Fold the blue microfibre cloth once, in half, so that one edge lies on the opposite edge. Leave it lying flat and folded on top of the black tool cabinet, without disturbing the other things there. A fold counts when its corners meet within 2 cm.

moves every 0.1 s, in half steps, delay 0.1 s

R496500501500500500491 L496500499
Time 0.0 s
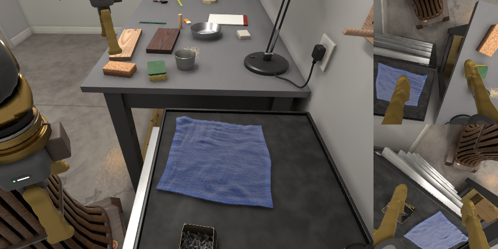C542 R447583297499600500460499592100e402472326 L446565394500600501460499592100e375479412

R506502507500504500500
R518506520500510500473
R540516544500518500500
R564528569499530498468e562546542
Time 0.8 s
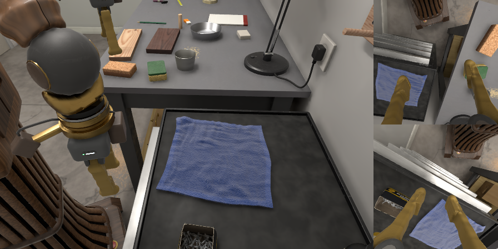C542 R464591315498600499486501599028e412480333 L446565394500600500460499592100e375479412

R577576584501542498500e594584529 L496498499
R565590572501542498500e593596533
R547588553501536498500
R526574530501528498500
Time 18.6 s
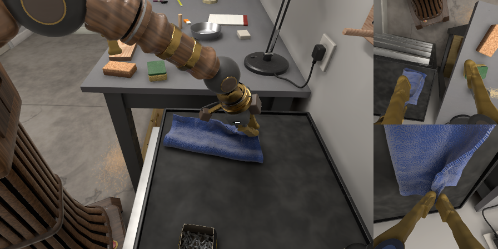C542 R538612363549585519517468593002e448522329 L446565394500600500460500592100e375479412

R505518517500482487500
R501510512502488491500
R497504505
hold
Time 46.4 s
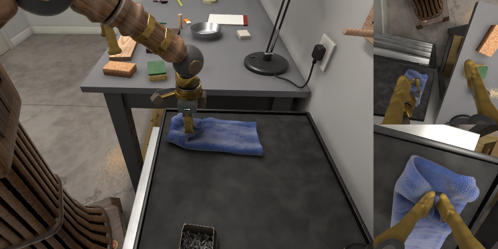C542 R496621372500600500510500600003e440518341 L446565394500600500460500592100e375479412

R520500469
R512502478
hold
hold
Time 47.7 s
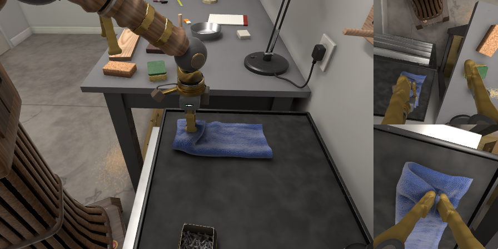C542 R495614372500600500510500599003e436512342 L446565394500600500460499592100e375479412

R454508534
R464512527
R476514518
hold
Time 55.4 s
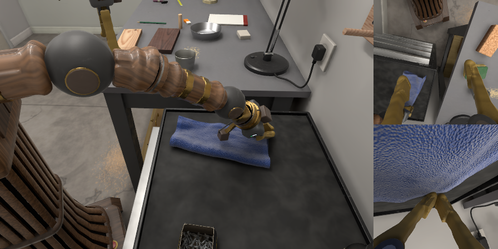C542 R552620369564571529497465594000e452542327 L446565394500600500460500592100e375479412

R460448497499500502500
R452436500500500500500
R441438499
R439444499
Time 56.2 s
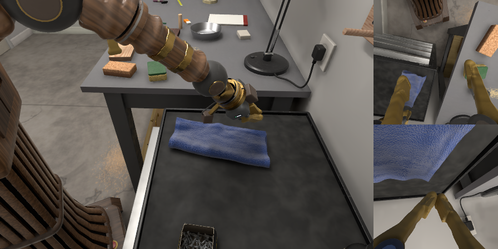C542 R540604370563572529497465594000e446516328 L446565394500600500460499592100e375479412

hold
hold
R479496500498502507510
R457494504494504516509
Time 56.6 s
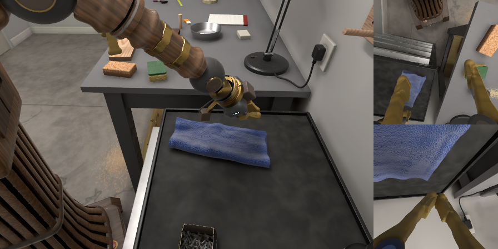C542 R539604370563572529497465594001e446516328 L446565394500600500460499592100e375479412

R428494511490504528500
R405494516485506536506
R391496518483508542500
R384500518482508545508
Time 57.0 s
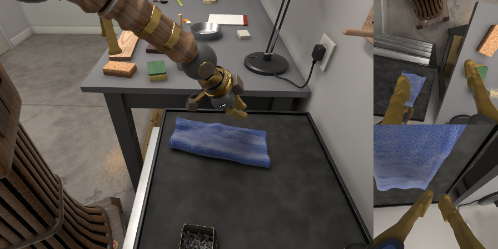C542 R526603372549584521506472596014e439509335 L446565394500600500460499592100e375479412

R383504520483508547500
R383508520483508547504
R381512521483508547500
R382516518483508547500
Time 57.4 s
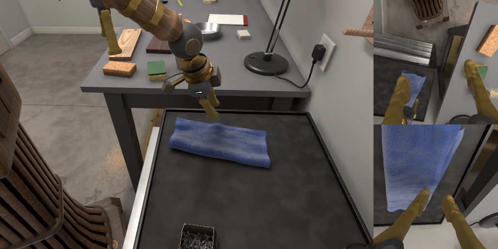C542 R509604376529595512515483597024e434506340 L446565394500600500460499592100e375479412

R392516517483508542500
R406516515486506537500
R428514511490504528500
R450510507494502521500
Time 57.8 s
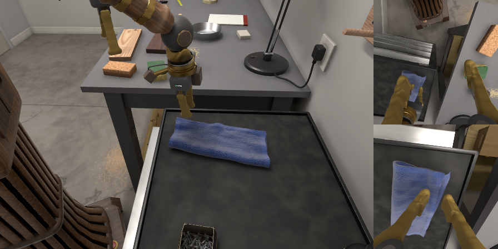C542 R491607379505600501522498597024e431507346 L446565394500600500460499592100e375479412

R470504503
hold
hold
hold
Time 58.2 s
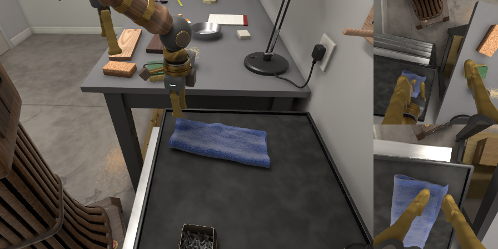C542 R488608379500600500523500597024e431508347 L446565394500600500460499592100e375479412

hold
R499520502
R502542506502502499500
R502552508
R501548504
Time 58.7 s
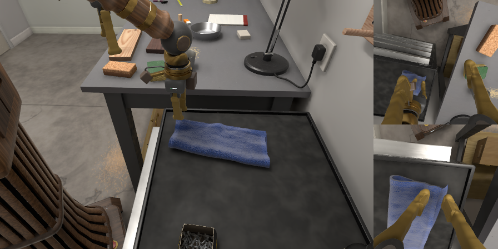C542 R489614380500600500523500597024e432512347 L446565394500600500460500592100e375479412

R498536499
R496528493
R497520488
R495518485
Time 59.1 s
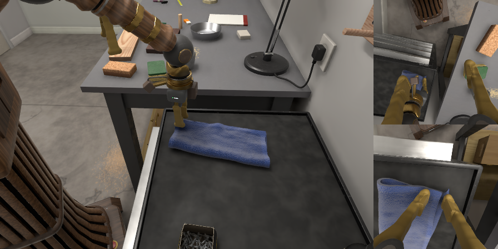C542 R489619380500600500523500597024e434516348 L446565394500600500460500592100e375479412

R495512483
R495506485
hold
hold
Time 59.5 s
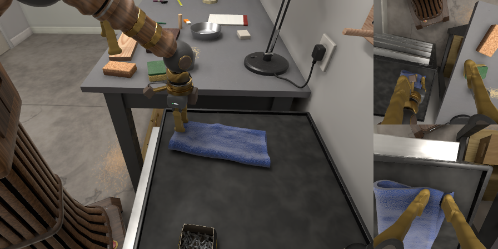C542 R489621378500600500523500597024e435516347 L446565394500600500460500592100e375479412

hold
hold
R495488497
R494478495498498501500
R494474493
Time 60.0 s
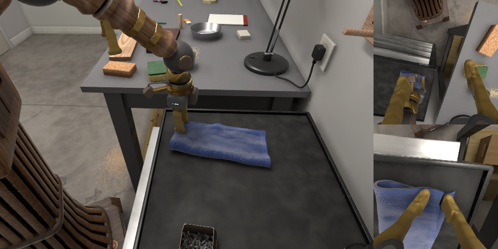C542 R489620378500600500523500597024e434515347 L446565394500600500460499592100e375479412

R493478492
R493484492
R493490492
R494496493
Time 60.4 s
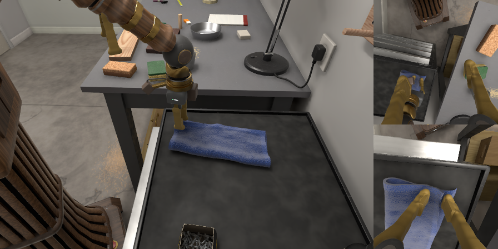C542 R489617377500600499523501597024e434513346 L446565394500600500460499592100e375479412

R494498495
hold
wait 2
R497492505502502499500
R497486511
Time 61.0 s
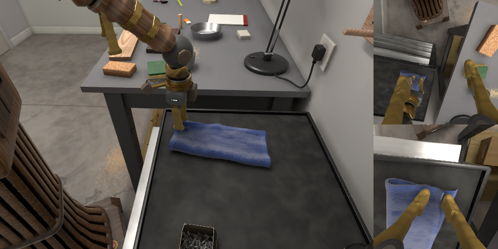C542 R489617377500600499523501597024e434513346 L446565394500600500460499592100e375479412

R498478513
R495472506
R494476493
R490482482
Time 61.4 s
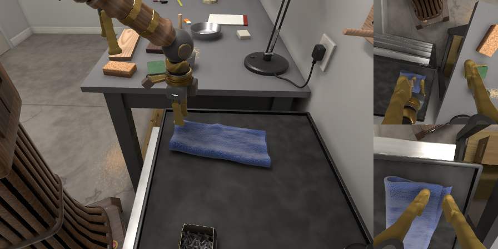C542 R489613378500600500523500597024e433511346 L446565394500600500460500592100e375479412

hold
hold
hold
R495498497
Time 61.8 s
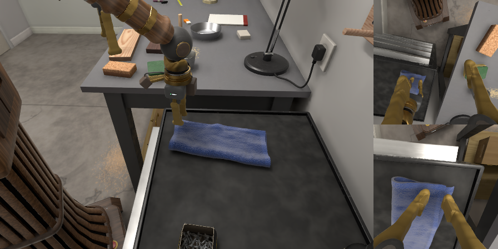C542 R489612376500600500523500597024e432509345 L446565394500600500460500592100e375479412

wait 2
R496516499
R496534501
R496544501
R496540499
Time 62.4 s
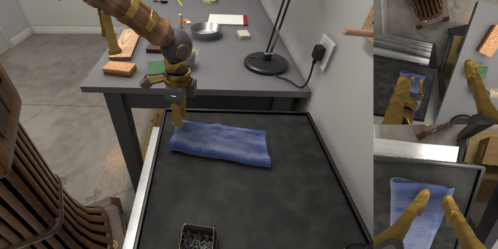C542 R489616376500600500523500597024e434512346 L446565394500600500460500592100e375479412

R495528497
R494518495
R495508497501498498500
hold
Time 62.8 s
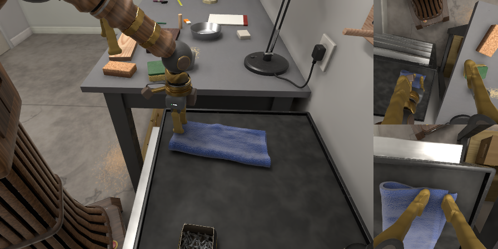C542 R489621376500600500523500597024e435515347 L446565394500600500460500592100e375479412

R495500497
hold
hold
R494500495501502502494
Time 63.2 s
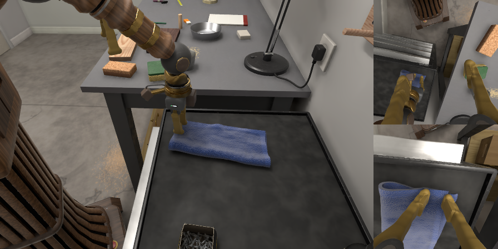C542 R489621376501600500522499597024e434515346 L446565394500600500460500592100e375479412

R493502492499502502490
R493502490
R495502489500500500494
R493502490
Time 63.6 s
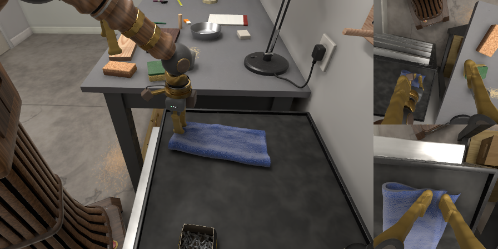C542 R488622375500600500523500597007e435515346 L446565394500600500460500592100e375479412

R495500489500500500495
R495500491
R495500491
hold
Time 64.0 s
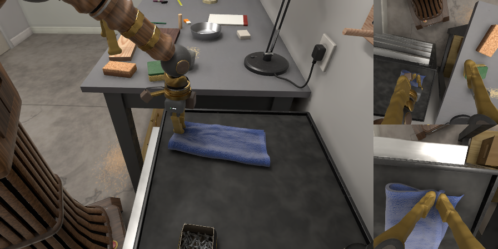C542 R488622374500600500523500597003e435514346 L446565394500600500460500592100e375479412

hold
hold
R495500497
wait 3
R497488497
R496476495501500498500
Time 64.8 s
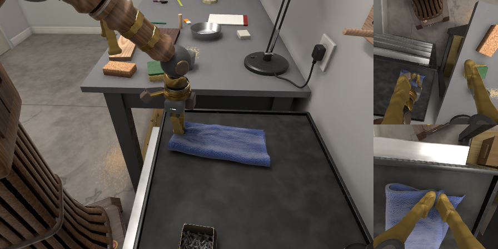C542 R488622374500600500523500597003e435514346 L446565394500600500460500592100e375479412

R498462499
R497454503
R500458513
R502468520
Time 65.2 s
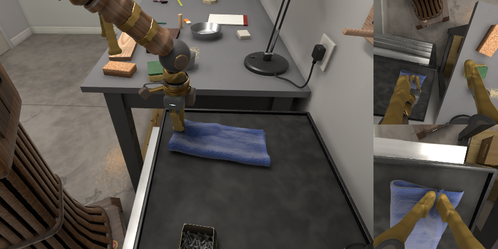C542 R488616374501600500523500597003e433509345 L446565394500600500460499592100e375479412

R505486525
R505502525
R502518520
R500524513
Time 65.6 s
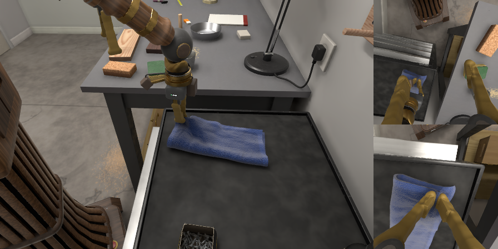C542 R489614378500600500523500597003e433512347 L446565394500600500460499592100e375479412

R497520505
R496510501
hold
hold
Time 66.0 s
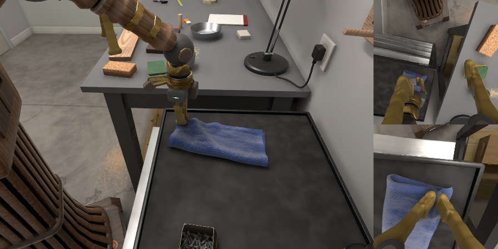C542 R490618379501600500523500597003e434515348 L446565394500600500460499592100e375479412

R496480501501498502500
R497462505
R500452513
R499458519
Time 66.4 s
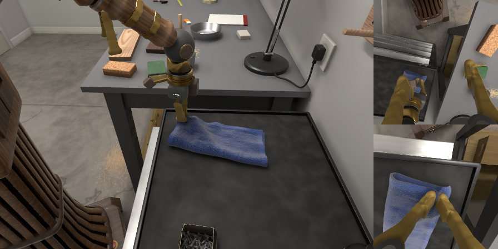C542 R490613380500600500522500597003e433513347 L446565394500600500460499592100e375479412

R500478527
R502498529
R500518523
R498528515
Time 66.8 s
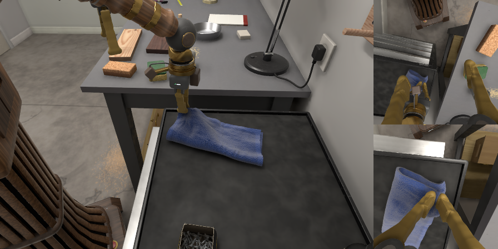C542 R491612385499600500522500597003e433515349 L446565394500600500460500592100e375479412

R496522507
R494512502
hold
hold
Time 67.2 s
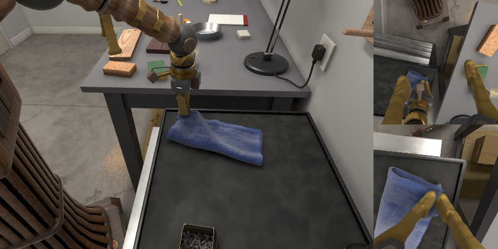C542 R491615386500600500522500597003e434518350 L446565394500600500460499592100e375479412

hold
L497506497501502496496
R495496497 L496514495500504492485
R494494495 L498532492502508485500
R496492495 L499550490502514479484
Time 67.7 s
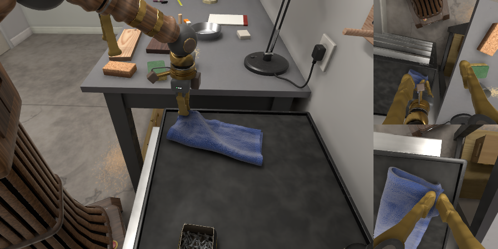C542 R491615386500600500522500597003e434518350 L447567394504600501462501592085e375479412

R496488493 L502570485504518470500
R496488493 L505582482504522463478
R496486493 L508588479503524460500
R496486493 L512586478503524460500
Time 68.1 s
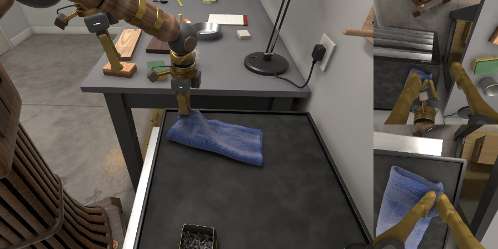C542 R492613386500600500522500597003e433517349 L448580392522597501473505596053e375479407

L509560483502518470500e543532491
Le541530527
L498506494e539528561
R496498499 Le539530576
